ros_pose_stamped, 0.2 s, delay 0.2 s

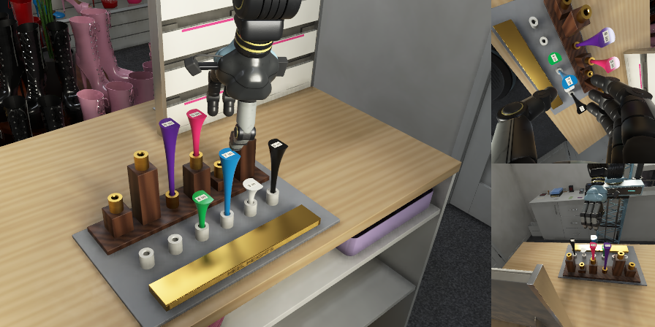R 741 -59 265, 32 -1 -95, 90 -31 31, 58, tips 0 -42 176, 30 40 178, 0 39 178, -30 40 178. Camera 34 353 736, 70 -44 -57, -51 -86 3
pose: {position: {x: 0.7406, y: -0.0588, z: 0.2646}, orientation: {x: 0.800, y: 0.577, z: 0.129, w: 0.100}}
gripper: {position: 0.0577}
thumb: {thumb_x: 0.0000, thumb_y: -0.0415, thumb_z: 0.1757}
index: {index_x: 0.0303, index_y: 0.0397, index_z: 0.1778}
middle: {middle_x: 0.0000, middle_y: 0.0395, middle_z: 0.1783}
ring: {ring_x: -0.0303, ring_y: 0.0396, ring_z: 0.1778}

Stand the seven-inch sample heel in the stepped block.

pose: {position: {x: 0.7340, y: -0.0619, z: 0.2425}, orientation: {x: 0.682, y: 0.709, z: 0.109, w: 0.142}}
gripper: {position: 0.0581}
thumb: {thumb_x: 0.0000, thumb_y: -0.0414, thumb_z: 0.1757}
index: {index_x: 0.0303, index_y: 0.0398, index_z: 0.1778}
middle: {middle_x: 0.0000, middle_y: 0.0398, middle_z: 0.1783}
ring: {ring_x: -0.0303, ring_y: 0.0400, ring_z: 0.1785}
